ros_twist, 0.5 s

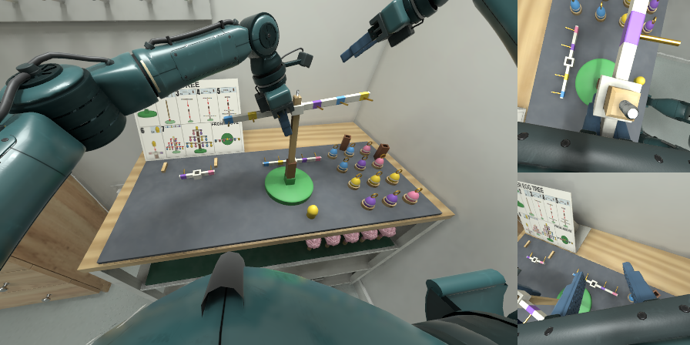R 609 -331 1248, 59 39 -71, 58 -82 3, 56. L 502 -143 1103, 0 -37 -93, -100 0 0, 9. Base. Camera 110 -12 1340, 71 -10 -70, -14 -99 0

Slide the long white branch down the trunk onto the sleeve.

right_twist: {linear: {x: -0.060, y: 0.132, z: -0.024}, angular: {x: -0.21, y: 0.12, z: 0.63}}
right_gripper: {position: 0.034}
left_twist: {linear: {x: 0.000, y: 0.000, z: 0.000}, angular: {x: 0.00, y: 0.00, z: 0.00}}
left_gripper: {position: 0.000}
cmd_vel: {linear: {x: 0.000, y: 0.000}, angular: {z: 0.000}}
